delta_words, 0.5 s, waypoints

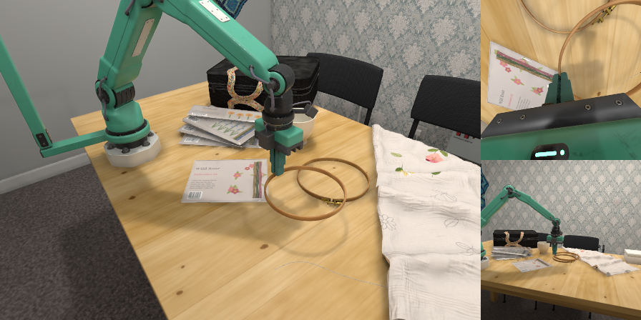R 63 417 579, 0 100 0, 60 0 -80, 3. Camera 1244, -4 55 83, 100 6 0

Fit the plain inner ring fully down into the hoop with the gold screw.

R right 72 down 25 away 88 ccw 22 close 3
